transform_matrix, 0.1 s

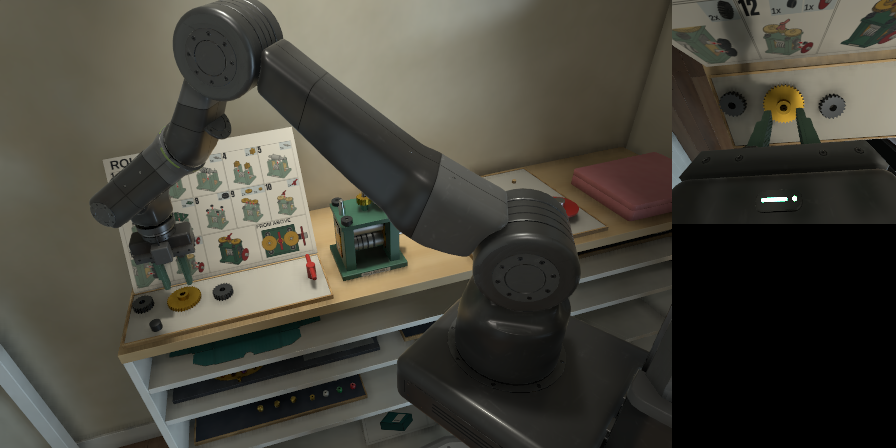R 640 250 66, 0 0 -100, -50 -87 0, 33. Camera -110 457 629, 63 -55 -55, -70 -71 -9
matrix: 0.865 -0.501 0.001 0.640 -0.501 -0.865 -0.001 0.250 0.001 0.000 -1.000 0.066; gripper: 0.033

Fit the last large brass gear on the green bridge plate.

matrix: 0.865 -0.501 0.001 0.640 -0.501 -0.865 0.000 0.250 0.001 -0.001 -1.000 0.046
